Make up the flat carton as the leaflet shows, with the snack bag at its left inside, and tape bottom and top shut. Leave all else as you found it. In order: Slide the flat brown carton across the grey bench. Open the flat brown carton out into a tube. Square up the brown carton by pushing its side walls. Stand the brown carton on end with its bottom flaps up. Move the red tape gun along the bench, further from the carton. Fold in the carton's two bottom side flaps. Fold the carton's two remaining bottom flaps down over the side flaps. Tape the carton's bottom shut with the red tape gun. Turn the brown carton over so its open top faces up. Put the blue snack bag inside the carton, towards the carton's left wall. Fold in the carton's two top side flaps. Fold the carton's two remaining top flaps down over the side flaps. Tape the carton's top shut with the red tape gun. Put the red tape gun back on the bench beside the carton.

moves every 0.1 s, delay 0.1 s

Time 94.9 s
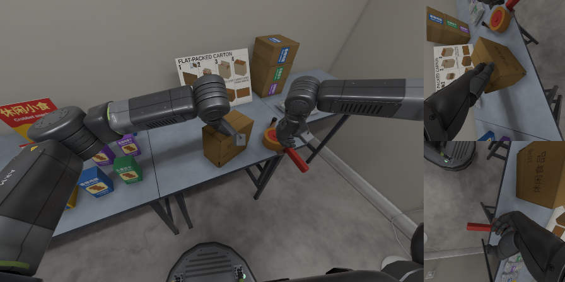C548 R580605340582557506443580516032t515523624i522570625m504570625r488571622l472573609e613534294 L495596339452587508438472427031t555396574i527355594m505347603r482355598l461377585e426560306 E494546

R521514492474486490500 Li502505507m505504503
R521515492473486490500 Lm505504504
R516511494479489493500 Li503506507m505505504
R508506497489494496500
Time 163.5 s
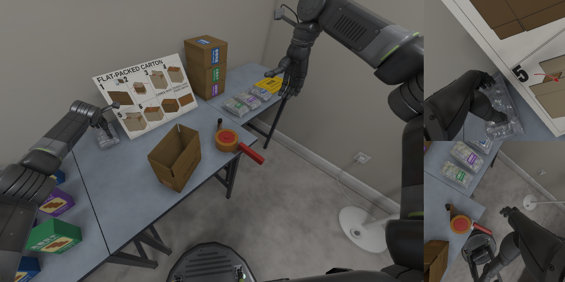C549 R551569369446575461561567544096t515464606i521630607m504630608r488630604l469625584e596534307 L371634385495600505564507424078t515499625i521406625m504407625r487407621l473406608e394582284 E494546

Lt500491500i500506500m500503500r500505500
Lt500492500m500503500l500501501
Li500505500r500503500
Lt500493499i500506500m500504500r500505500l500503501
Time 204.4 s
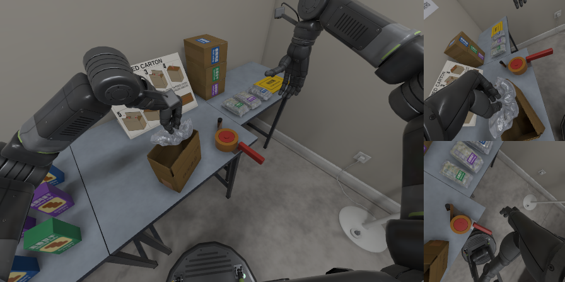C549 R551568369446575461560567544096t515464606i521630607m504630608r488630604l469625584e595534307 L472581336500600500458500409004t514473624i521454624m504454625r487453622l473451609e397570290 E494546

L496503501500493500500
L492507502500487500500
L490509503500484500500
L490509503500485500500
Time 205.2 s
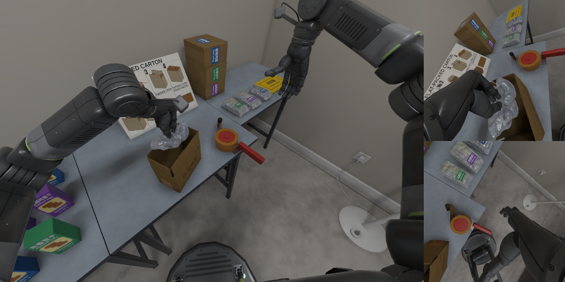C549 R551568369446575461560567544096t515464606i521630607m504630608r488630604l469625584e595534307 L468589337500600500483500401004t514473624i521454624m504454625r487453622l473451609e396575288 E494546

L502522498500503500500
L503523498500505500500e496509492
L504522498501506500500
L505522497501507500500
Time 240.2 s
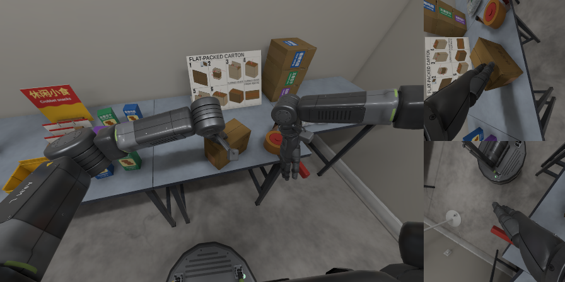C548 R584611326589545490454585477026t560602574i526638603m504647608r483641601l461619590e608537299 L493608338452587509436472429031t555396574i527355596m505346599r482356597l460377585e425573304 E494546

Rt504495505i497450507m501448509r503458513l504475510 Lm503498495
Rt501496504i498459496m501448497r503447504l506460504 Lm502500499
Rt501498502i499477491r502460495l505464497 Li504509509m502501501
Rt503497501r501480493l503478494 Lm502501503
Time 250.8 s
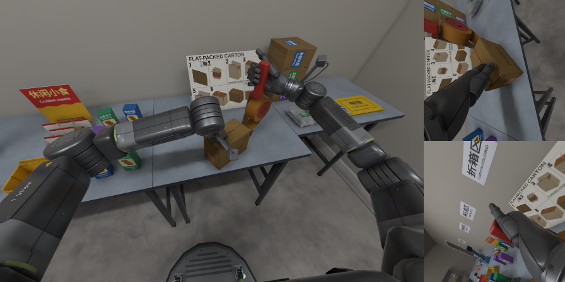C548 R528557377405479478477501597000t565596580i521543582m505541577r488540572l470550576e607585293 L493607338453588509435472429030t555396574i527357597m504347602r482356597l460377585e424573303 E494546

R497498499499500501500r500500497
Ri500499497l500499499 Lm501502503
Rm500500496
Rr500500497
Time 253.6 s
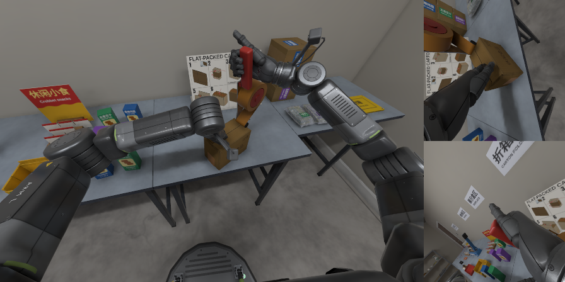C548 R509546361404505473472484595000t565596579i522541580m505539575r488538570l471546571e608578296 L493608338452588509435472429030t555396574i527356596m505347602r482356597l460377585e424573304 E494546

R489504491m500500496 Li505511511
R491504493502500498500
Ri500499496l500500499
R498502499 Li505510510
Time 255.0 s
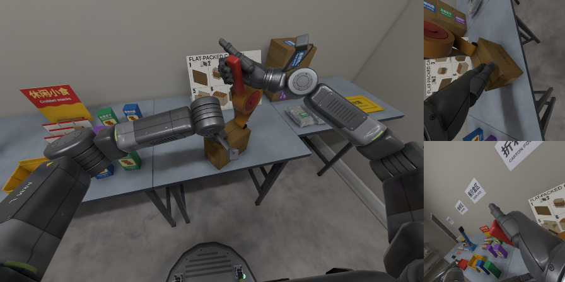C548 R500549353405516474471480593000t565596579i521540579m505539575r488538570l471546570e609573297 L493608338452588509435472429029t555396574i527356596m504347602r482356597l460377585e425573304 E494546

R484506488502500498500r500500497l500500499
R484506487502500499500
R484506487501500499500 Lm500503503
R484506487501500498500e501487503
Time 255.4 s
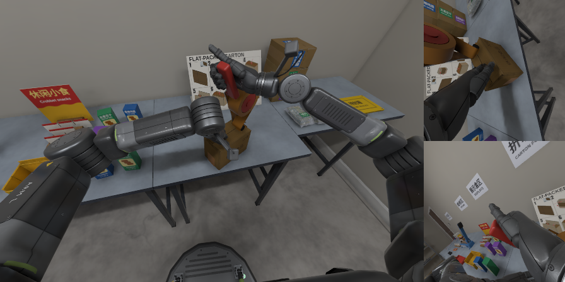C548 R494552348406522475470477592000t565596580i521540579m505539575r488538570l471546570e610569298 L493608338452588509435472429029t555396574i527356597m505347602r482356597l460377585e425573304 E494546

R485506488501500499500e499486504 Lm500502503
R489504492501500500500e500491502
Re500497501 Li505512511m501503503
Lm501501502
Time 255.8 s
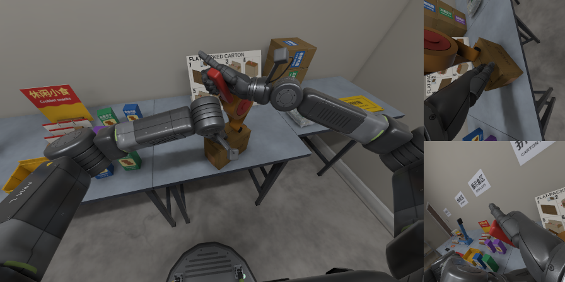C548 R490554344407527475468475592000t565596580i521540579m505539575r488538570l471546570e610564299 L493608338452588509436472429029t555396574i527356597m504348603r482356597l460377585e425573304 E494546

Lm501501502
Lm501500501
L494503498495498505500e505492503
L492490496494496505500m501500500e502476506
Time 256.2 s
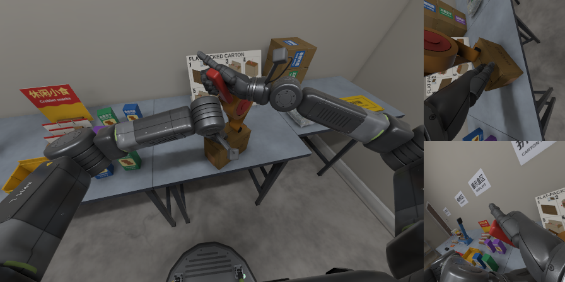C548 R490554344407527475468475592000t565596580i521540579m505539575r488538570l471546570e610564299 L493607338452588509436472429029t555396574i527357597m504347603r482356597l460377585e424572304 E494546

L490481496491492501500m501500500e498466506
L490479496486487494500i502508507m500500499e493475502
L490482497483484487500i498495496m499499499
L490486497481482483500i496491492
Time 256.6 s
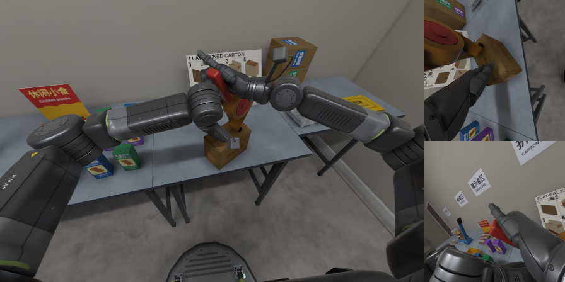C548 R490554344407527475468475592000t565596580i521540579m505539575r488538570l471546570e610564298 L490601336457590491443465425024t555396574i531368607m505347603r482356597l460377585e421563304 E494546

L489488497481482482500i496491491
L489489497481482481500i498494494m500500499
L489489497481481481500i499497497m500501500
L489490497481481481500
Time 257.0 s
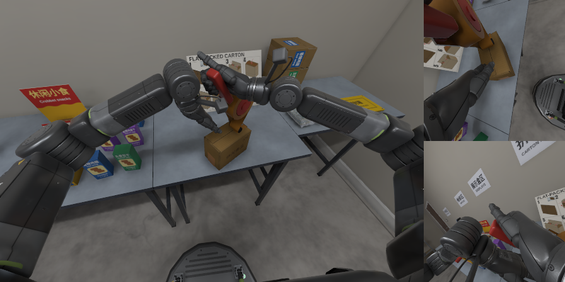C548 R490554344407527475468475592000t565596580i521540579m505539575r488538570l471546570e610564298 L488597333487591460452459422029t555396574i527357597m504347602r482356597l460377585e414569301 E494546

L489490497481482481500
L492491499482482481500m500499500
L497491503481482481500
L503492508481482482500
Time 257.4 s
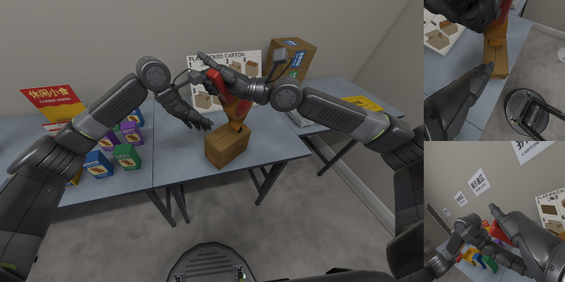C548 R490554344407527475468475592000t565596580i521540579m505539575r488538570l471546570e610564298 L486592332523576439460450423030t555396574i527357597m504346602r482356597l460377585e409576296 E494546

L508492513481482481500
L512493515482482481500
L514493516482482481500
L514493517482482481500
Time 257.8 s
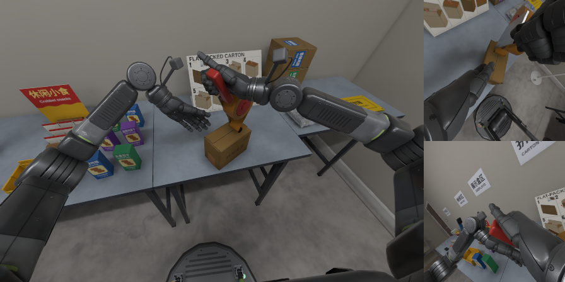C548 R490554344407527475468475592000t565596580i521540579m505539575r488538570l471546570e610564298 L491588338556548433465440428030t555396574i527357597m504346602r482356597l460377585e410583294 E494546

L514493516482482481500
L514493515481482482500
L515494514482482482500
L515495514483483483500
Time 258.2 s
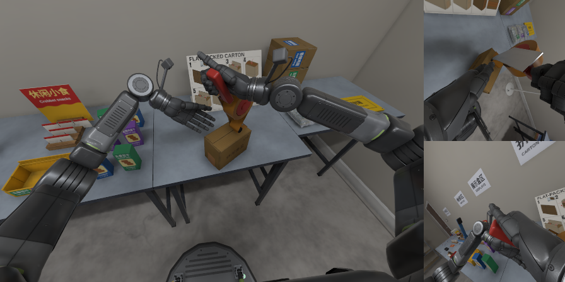C548 R490554344407527475468475592000t565596580i521540579m505539575r488538570l471546570e610564298 L497584345580513442465432436030t555396574i527357597m504346602r482356597l460377585e414591292 E494546

L513500512487487487500
L512507510
L507513506498498498500
L501513500
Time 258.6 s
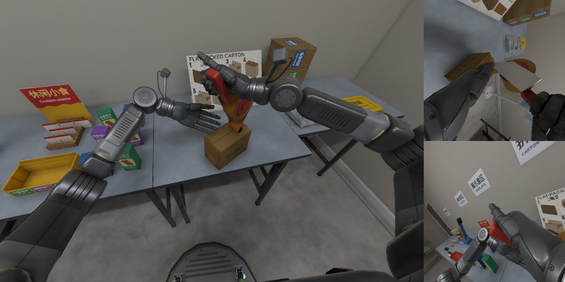C548 R490554344407527475468475592000t565596580i521540579m505539575r488538570l471546570e610564298 L503585350589492454463428441030t555396574i527357597m504346602r482356597l460377585e417596290 E494546

L497510496
L497507496r499499499
Lr497498499
hold
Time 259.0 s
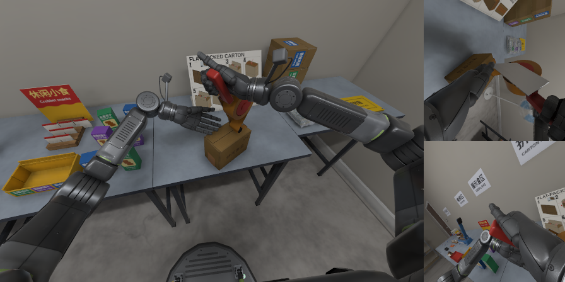C548 R490554344407527475468475592000t565596580i521540579m505539575r488538570l471546570e610564299 L503587350589492454463429440030t555396574i527357597m504346602r485357599l464378587e417597289 E494546

Lr496498498
Lr495498498l495498497
Ll494498497e493495501
Lr494498498l494498496e485486503
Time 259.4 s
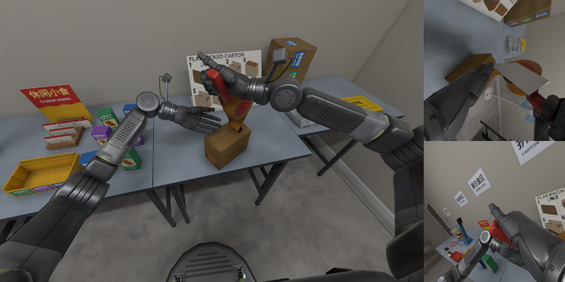C548 R490554344407527475468475592000t565596580i521540579m505539575r488538570l471546570e610564299 L503587350589492455463429440030t555396574i527357597m504346602r485357600l464378587e416597289 E494546

Lr494497497l493498496e480480504
Lr494497496l492497496e481477504
L499505498r494497495l492499498e482476504
Ll492498497e484476504
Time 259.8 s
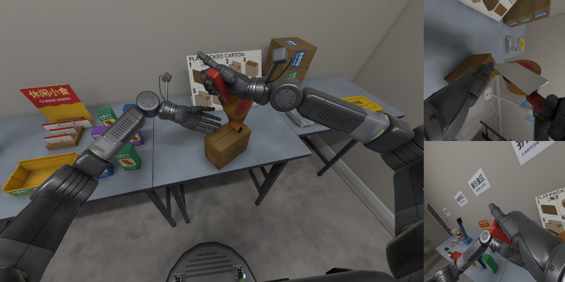C548 R490554344407527475468475592000t565596580i521540579m505539575r488538570l471546570e610564299 L503587350589492454463429440030t555396574i527357597m504346602r483357600l462378586e409588291 E494546

Lr494496494l492498496e486476504
Ll491497495e488476504
Lr495495493e490476504
Lr495495492
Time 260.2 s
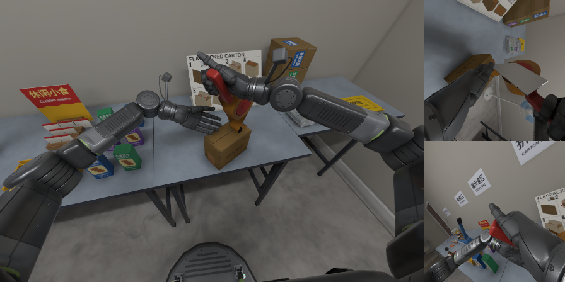C548 R490554344407527475468475592000t565596580i521540579m505539575r488538570l471546570e610564299 L503586350589492454463430439030t555396574i527357597m504346602r482357600l461378587e404578293 E494546

Lr496495492
L498507498r496495492l491497494
Lr496495491
Lr496495491
Lr496494490l491497493
R495502497498499502500 Lr496494489
R489505492499498501500 Lr497493487l491497493
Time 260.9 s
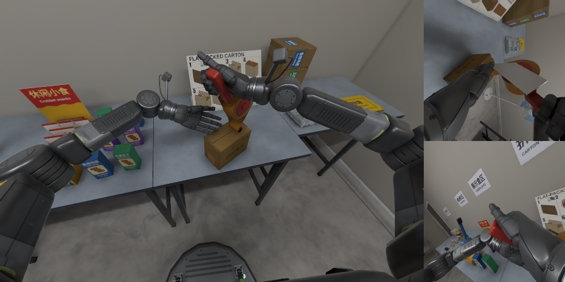C548 R490554344407527475468475592000t565596580i521540579m505539575r488538570l471546570e610564299 L503586350589492454463430439030t555396574i527357597m504346602r482356599l461378586e404576294 E494546

R483508487499498500500 Lr496493487l491497492
R481509485500498499500m500500495 Lr496491485l491497492
R479509484500499499500l500500499 Lr496494491l491497492
R479509483501499500500 Ll491497492
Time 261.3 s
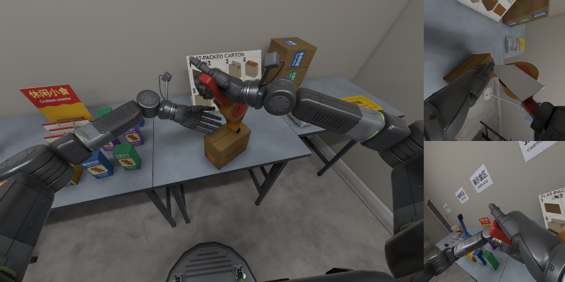C548 R484557339409533474465475590000t565596580i521540580m505539575r488538570l471546570e607563302 L503586350588492454462430439030t555396574i527357597m504346602r482354593l460377586e404576294 E494546

R480509484501499500500 Lr496495493l491497491
R481509484501499500500 Lr496495494l491496490
R481509485500500500500 Lr496495495l491496489
R481508485500500500500 Ll491495489
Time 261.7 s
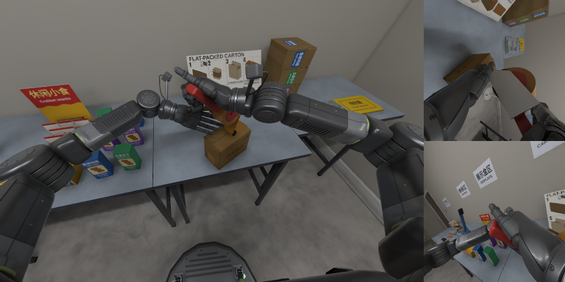C548 R477560332411539475463472589000t565596580i521540580m505539575r488538570l471546570e601569305 L503586350588492454462430440030t555396574i527357597m504346602r482354593l460377585e404576294 E494546

R481508485500500501500 Lr496495496l491495488
R481508485501499501500 Lr496496496l492497492
R481509485501500500500 Ll492497492
R481509485500500500500
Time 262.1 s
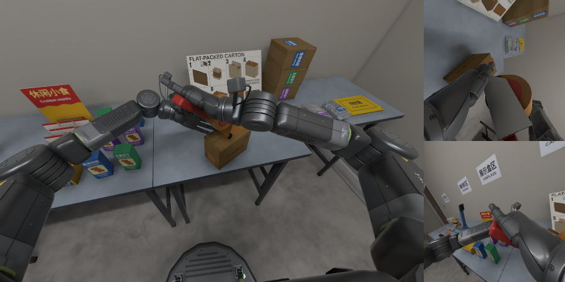C548 R470563326413544477462470587000t565596580i521540580m505539575r488538570l471546569e594575308 L503586350589492454463430439030t555396574i527357597m504346602r483353595l460377582e404576294 E494546

R481509485500500500500 Ll492496494
R481508484500499501500
R481509485501499500500e481516503 Ll492496495
R481510485501499500500e480514503 Lr495496494
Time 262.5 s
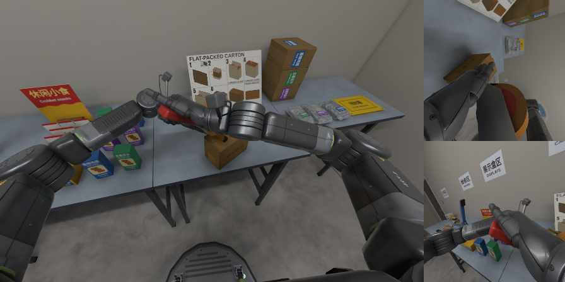C548 R463567320415549479461468586000t565596580i521540580m505539575r488538570l471546569e587579310 L503586350589492454463430439030t555396574i527357597m504346602r483354595l460377582e404576294 E494546

R481510485501500500500e480514503
R482511484501500499500 Lr495497497l493497495
R482511485501500499500
R483511485501500498500r500500497
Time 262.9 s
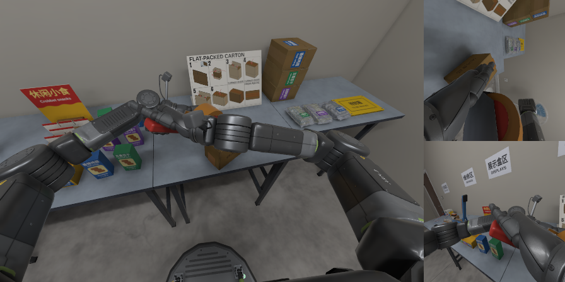C548 R456571314418555482458466584000t565596580i521540580m505539574r488538570l471546569e578581312 L503586350589493454463430439030t555396574i527357597m504346602r483354596l460377583e404576294 E494546

R487509489501500499500 Lr495496495l493497495
R493505494
Ri500499496 Lr494497496l493497496
R500500500
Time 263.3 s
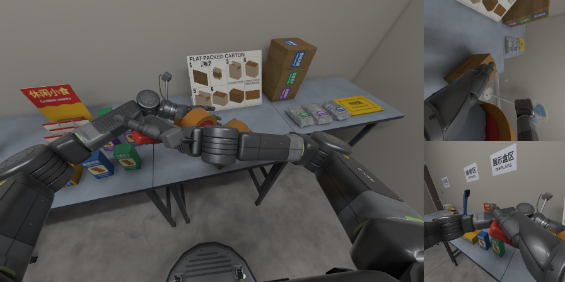C548 R452574310421559484457464583000t565596580i521540579m505539574r488538570l471546569e574583313 L503586350589492454463430439030t555396574i527357597m504346602r483354597l460377584e404576294 E494546

Lr494497495
R500499500 Lr494496494l493497496
R498496499499500501500
R496495496501500499500 Lr494497496l493497494
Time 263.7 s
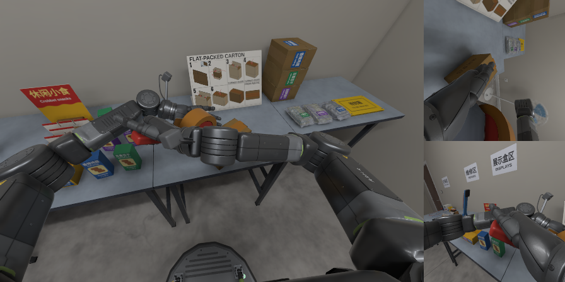C548 R452574310421559484457465583000t565596580i521540579m505539574r488538570l471546570e573582313 L503586351589493454463430439030t555396574i527357597m504346602r483354597l460377586e404576294 E494546

R494499495503500498500i500499496 Lr494498496l494496493
R493505493504500496500
R492510492505500495500 Ll494496493
R492511492505500495500
